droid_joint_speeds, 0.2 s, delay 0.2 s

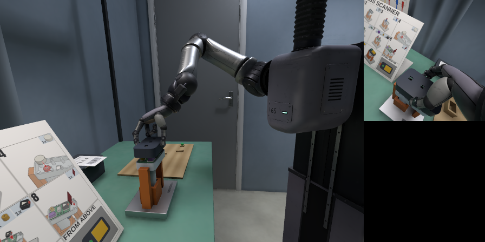R joints 137 39 38 129 54 45 -46, 484 -59 171, 15 40 -90, 93 -36 -1, 53, tips 12 5 104, 20 71 105, 5 70 105, -8 36 47. Torso joints 808. Base. Camera 499 407 329, -22 -95 -21, -97 23 -4

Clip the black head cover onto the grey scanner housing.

[-0.02, 0.01, -0.01, 0.00, -0.04, 0.00, 0.02, 0.53, 0.000, 0.000, 0.000, 0.000, 0.000, 0.000, 0.000, 0.000, 0.000, 0.000, 0.000, 0.000, 0.000, 0.000, 0.000, 0.00]
